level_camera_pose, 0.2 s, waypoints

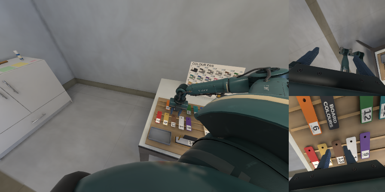R 221 549 437, 0 100 0, 95 0 -30, 41. L -493 212 33, 0 100 0, 82 0 57, 110. Base. Head -35 41. Camera 612, 0 66 75, 100 0 0
R555637359500600500595500470041 L377553258500600500582500557110 B500500500 E500500

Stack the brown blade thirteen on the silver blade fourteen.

R555640360500600500595500470041
